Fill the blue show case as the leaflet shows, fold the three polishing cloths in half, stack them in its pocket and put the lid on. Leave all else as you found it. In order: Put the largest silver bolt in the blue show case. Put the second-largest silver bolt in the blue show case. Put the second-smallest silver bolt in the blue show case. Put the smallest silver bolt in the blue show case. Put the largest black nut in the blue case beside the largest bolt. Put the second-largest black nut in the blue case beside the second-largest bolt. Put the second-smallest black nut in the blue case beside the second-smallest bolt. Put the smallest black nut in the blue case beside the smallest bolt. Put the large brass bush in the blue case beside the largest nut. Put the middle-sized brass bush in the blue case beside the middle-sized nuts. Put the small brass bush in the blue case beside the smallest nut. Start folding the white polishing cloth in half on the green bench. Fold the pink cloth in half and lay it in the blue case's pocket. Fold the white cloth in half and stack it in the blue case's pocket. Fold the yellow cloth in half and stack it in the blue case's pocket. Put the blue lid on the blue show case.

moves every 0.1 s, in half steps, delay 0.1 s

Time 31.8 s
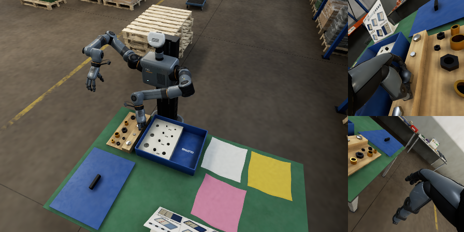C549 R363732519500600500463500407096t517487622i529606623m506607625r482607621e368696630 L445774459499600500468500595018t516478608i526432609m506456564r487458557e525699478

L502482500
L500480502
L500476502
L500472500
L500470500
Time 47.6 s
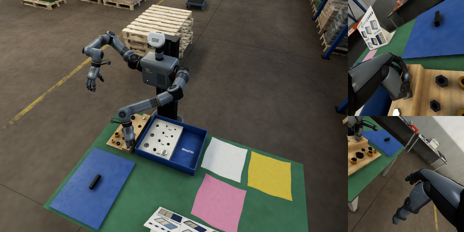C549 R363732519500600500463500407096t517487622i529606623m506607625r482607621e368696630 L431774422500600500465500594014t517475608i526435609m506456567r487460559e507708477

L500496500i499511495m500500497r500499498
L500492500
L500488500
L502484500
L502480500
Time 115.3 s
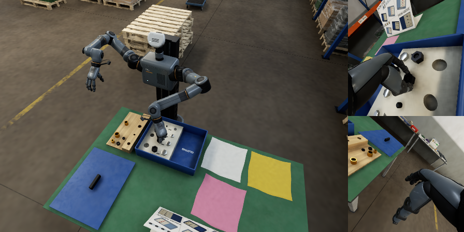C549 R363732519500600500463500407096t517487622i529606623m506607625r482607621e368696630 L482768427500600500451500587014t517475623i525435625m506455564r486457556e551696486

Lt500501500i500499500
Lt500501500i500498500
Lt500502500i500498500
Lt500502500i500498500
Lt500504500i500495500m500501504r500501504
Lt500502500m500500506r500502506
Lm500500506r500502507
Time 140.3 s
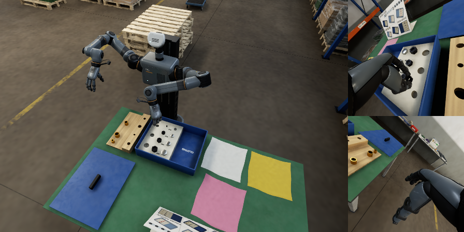C549 R363732519500600500463500407096t517487622i529606623m506607625r482607621e368696630 L475754453500600499455500589005t516469623i525440625m506455564r486458557e551688490

L560500516500470498500
L558502516500470498500t503491498
L552504516500472500500
L546508514500476500500
L536520510502482498500
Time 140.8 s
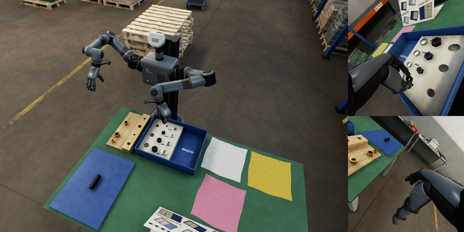C549 R363732519500600500463500407096t517487622i529606623m506607625r482607621e368696630 L490755457499600499432500573005t517469623i525440625m506455564r486458557e560690494

L524530506502488498500
L512532502
L504530502500498500500
L500524502
L500518500
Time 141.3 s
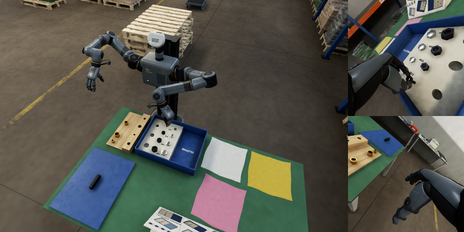C549 R363732519500600500463500407096t517487622i529606623m506607625r482607621e368696630 L495763458500600500426500568005t517469623i525440625m506455564r486458557e563692495

hold
hold
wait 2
L500500502
L498502504
hold
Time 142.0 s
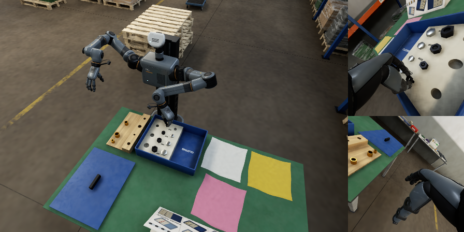C549 R363732519500600500463500407096t517487622i529606623m506607625r482607621e368696630 L495764459500600500426500568005t517469623i525440625m506455564r486458557e562693494

L498504502
L500506500e496494500
L500506500
L500504500
L500506500
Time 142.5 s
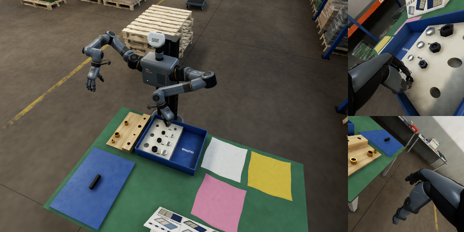C549 R363732519500600500463500407096t517487622i529606623m506607625r482607621e368696630 L494766459500600500427500568005t517469623i525440625m506455564r486458557e561692494

L500506500
L500506500
L500506500
L500504500
L500504500
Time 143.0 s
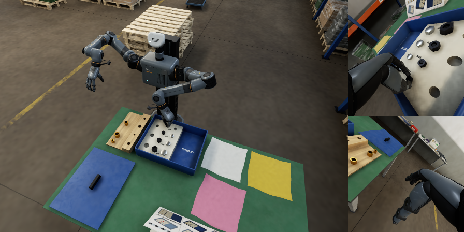C549 R363732519500600500463500407096t517487622i529606623m506607625r482607621e368696630 L494767459500600500426500568005t517469623i525440625m506455564r486458557e561693493

L500506500
L500506500
L502504500
L502504502
L500504502
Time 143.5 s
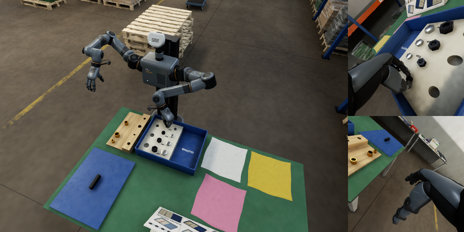C549 R363732519500600500463500407096t517487622i529606623m506607625r482607621e368696630 L494769459500600500426500568005t517469623i525440625m506455564r486458557e561693493

hold
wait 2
Lt501495499i499505499
Lt499500500i500501500
Lt500501500i500499500
Lt500502500i500498500
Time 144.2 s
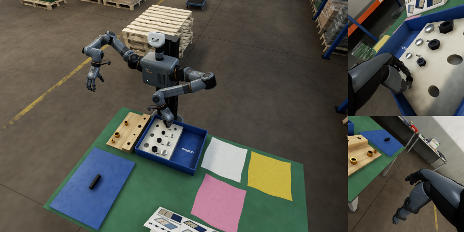C549 R363732519500600500463500407096t517487622i529606623m506607625r482607621e368696630 L494769459500600500426500568006t516469623i525440625m506455564r486458557e561694493

Lt501502500i500498500
Lt500503500i500497500
Lt500503500i500495500
Lt500502500
Li500497500
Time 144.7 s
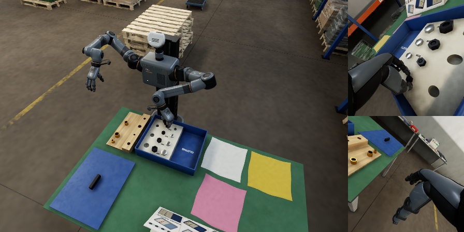C549 R363732519500600500463500407096t517487622i529606623m506607625r482607621e368696630 L494769459500600500426500568011t516473623i525436625m506455564r486458557e561694493

hold
hold
hold
L500490500t500505500i500493499m500501504r500501504
L500480500t500510500i501487499m500501507r500502506
L500472500i501491500m500501507r500502507
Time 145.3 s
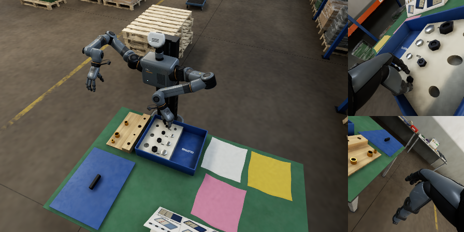C549 R363732519500600500463500407096t517487622i529606623m506607625r482607621e368696630 L494768459500600500426500568017t516476623i526429624m506456566r487458559e561693493

L498464500m500500506r500501505
L492456498i500501501r500500504
L484454496500504500500m500499503
L464464492500508500500
L442480488500510500500
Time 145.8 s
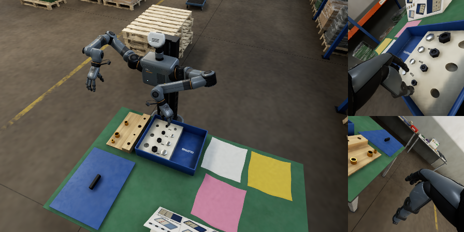C549 R363732519500600500463500407096t517487622i529606623m506607625r482607621e368696630 L492757458500600500428500569028t516484623i526423625m506456574r487460566e561691495

L428492484500512500500e438482472
L422498484500514500500
L420498484500514500500
L420500484500514500500
L422500484500514502500
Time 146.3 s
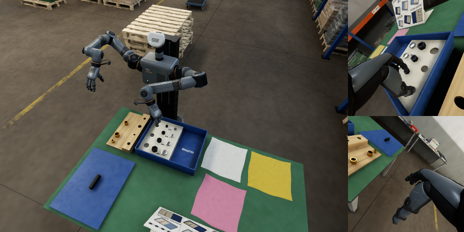C549 R363732519500600500463500407096t517487622i529606623m506607625r482607621e368696630 L471755454501600500437500577028t516484623i526424625m506456575r487460566e545687487

L422500484500514502500
L422500482498514500500e434500488
L420500482498514502500e434500492
L420500484500514502500
L422500484500514500500
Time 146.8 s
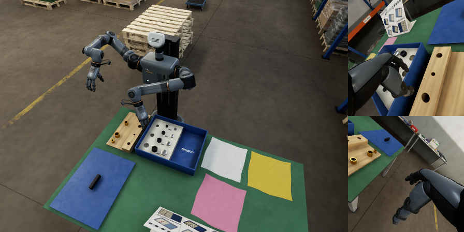C549 R363732519500600500463500407096t517487622i529606623m506607625r482607621e368696630 L449755450501600500448500585028t516484623i526424625m506456575r487460566e526688483

L422500484498514502500
L422500484498514502500
L422498482500514502500
L420498482500514502500e434512508
L422500484498514502500
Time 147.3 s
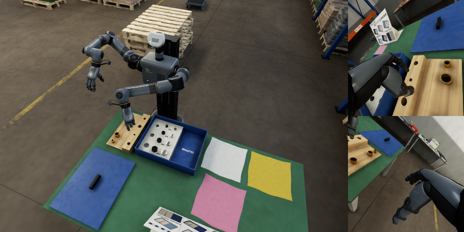C549 R363732519500600500463500407096t517487622i529606623m506607625r482607621e368696630 L427755445500600501459499591028t516484623i526424625m506456575r487460566e508692482

L426502484498514502500
L434512486500512500500
L446524490498510500500
L464534496498506502500
L482540500
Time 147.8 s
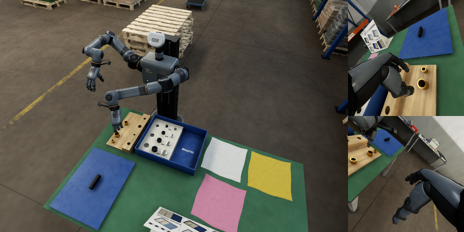C549 R363732519500600500463500407096t517487622i529606623m506607625r482607621e368696630 L409759442501600501469500595028t516484623i526424625m506456575r487460566e491698485

L492538500
L496532500e492510502
L496524502
L496516502
hold
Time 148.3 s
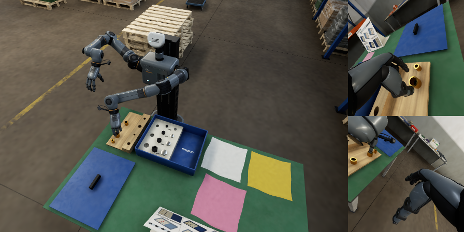C549 R363732519500600500463500407096t517487622i529606623m506607625r482607621e368697630 L406768442500600501470500595028t516484623i526424625m506456575r487460566e487703486

L502502500
hold
hold
L500504500
L502510500
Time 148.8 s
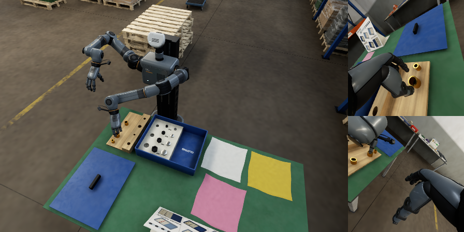C549 R363732519500600500463500407096t517487622i529606623m506607625r482607621e368697630 L406769442500600500470500595028t516484623i526424625m506456575r487460566e487703485

L502514500
L502514500
L500514500
L500514500
L500514500
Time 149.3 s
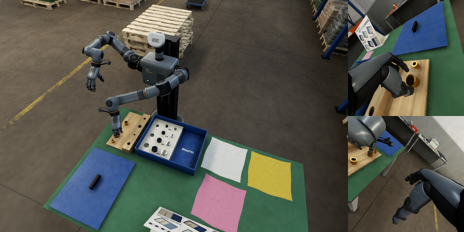C549 R363732519500600500463500407096t517487622i529606623m506607625r482607621e368697630 L406772442500600500470500595028t516484623i526424625m506456575r487460566e487705485

L500512502
L500510502
L500508500
hold
hold
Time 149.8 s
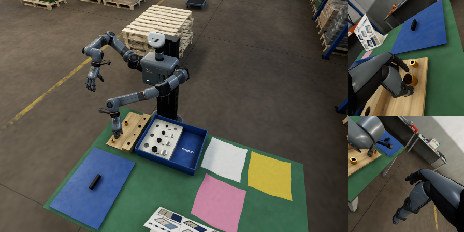C549 R363732519500600500463500407096t517487622i529606623m506607625r482607621e368697630 L406775442500600500470500595028t516484623i526424625m506456575r487460566e487707485

hold
Lt500495500i499506500
hold
Li499506500
Lt500496500i499506500
Li499506500
Lt500496500i499507500
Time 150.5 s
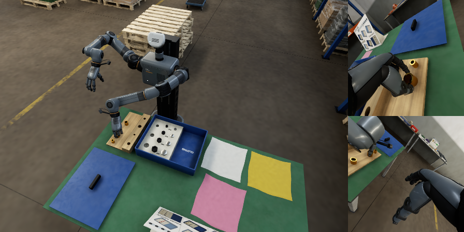C549 R363732519500600500463500407096t517487622i529606623m506607625r482607621e368697630 L406775442500600500470500595019t516479623i525431625m506456575r487460566e487707485

Lt501497499i500505498
Lt501491498i499510496m500500497r500500498
Lt502484497i499515495r500500497
Lt502483496m500500497r500500497
Li499515495m500500497r500500497
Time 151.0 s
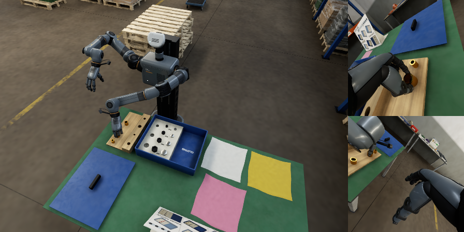C549 R363732519500600500463500407096t517487622i529606623m506607625r482607621e368697630 L406775442500600500470500595017t516478623i525435625m506456572r487460565e487707485

Lm500500497r500500497
Lt503485497m500500497r500500497
Lm500500497r500500497
hold
Lm500500497r500499497
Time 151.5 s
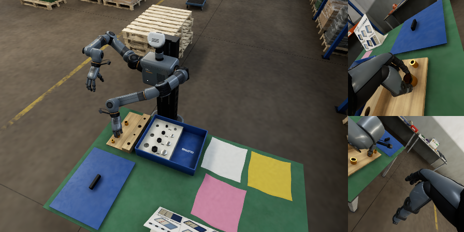C549 R363732519500600500463500407096t517487622i529606623m506607625r482607621e368697630 L406775442500600500470500595016t515477623i525435625m506456568r487460560e487707485

L500494500
L500490500m500500497
L500486500m500499498r500499499
L502482502
L502476502
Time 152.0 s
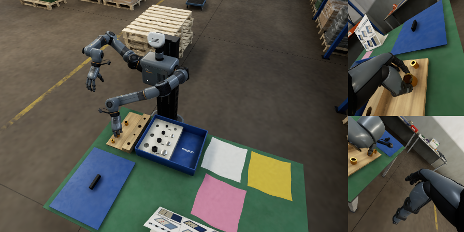C549 R363732519500600500463500407096t517487622i529606623m506607625r482607621e368697630 L406774442500600500470500595016t515477623i525435625m506455564r487458557e487706485

L500470500
L500466498
L500458500e502476506
L500452500e502476506
L506448498e510474504
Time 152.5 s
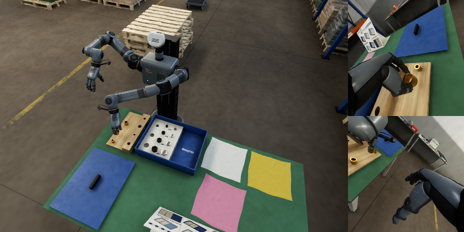C549 R363732519500600500463500407096t517487622i529606623m506607625r482607621e368696630 L406765442500600500470500595016t515477623i525435625m506455563r486458556e488702485

L518444492500502500500e520470500
L536452486
L554468478500504500500
L566482470500506500500t504484496r500499500
L570494468502506500500
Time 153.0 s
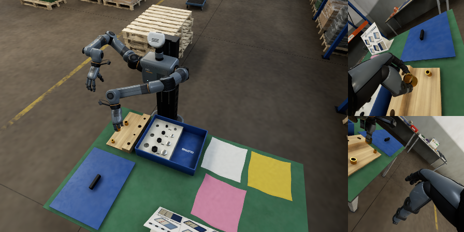C549 R363732519500600500463500407096t517487622i529606623m506607625r482607621e368696630 L414753439500600500472500596016t515477623i525435625m506455563r486458556e496695484

L572500468502504500500e568490486
L570500470500504500500e566488492
L570500470500504500500
L572500470500506498500
L572500468500506498500
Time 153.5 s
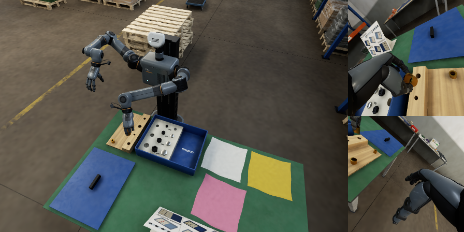C549 R363732519500600500463500407096t517487622i529606623m506607625r482607621e368696630 L433752430500600500476500597016t516477623i525435625m506455563r486457556e515692481

L572500468500504500500
L570500470500504500500e562498506
L568498472500504500500e556496508
L560502474500504500500e550502508
L552514478500504500500e542508506
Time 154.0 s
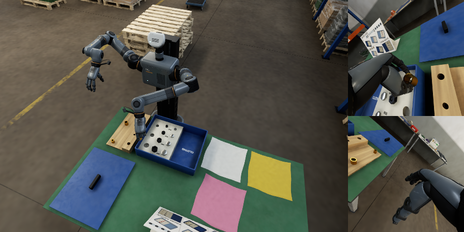C549 R363732519500600500463500407096t517487622i529606623m506607625r482607621e368696630 L453752421500600500481500598016t516477623i525435625m506455563r486457556e533692481

L538524482500504500500e530510504
L522532490
L508536498
L502532500
L500524500
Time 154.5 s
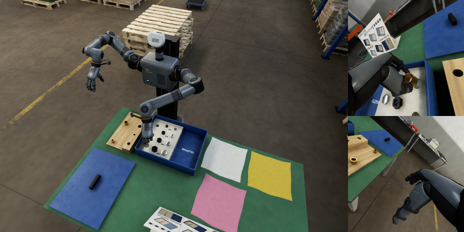C549 R363732519500600500463500407096t517487622i529606623m506607625r482607621e368697630 L461759418500600500484500599016t516477623i525435625m506455563r486457556e540695482

L500518500
L500510500
hold
hold
hold
hold
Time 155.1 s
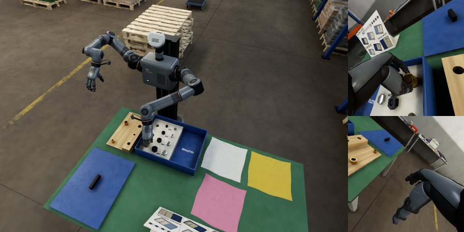C549 R363732519500600500463500407096t517487622i529606623m506607625r482607621e368697630 L461763417500600500484500599016t516477623i525435625m506455563r486457556e540697481

L498500502
L498502502
L500504502
L500504500
L500504500
L500504500
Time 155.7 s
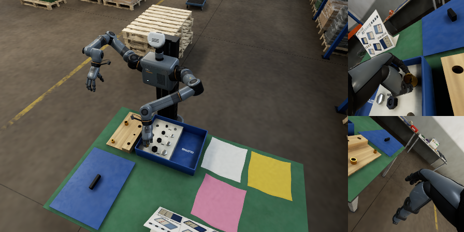C549 R363732519500600500463500407096t517487622i529606623m506607625r482607621e368697630 L461764418500600500484500599016t516477623i525435625m506455563r486457556e539698481

L500504500
L500504500
L500504500
L500506500
hold
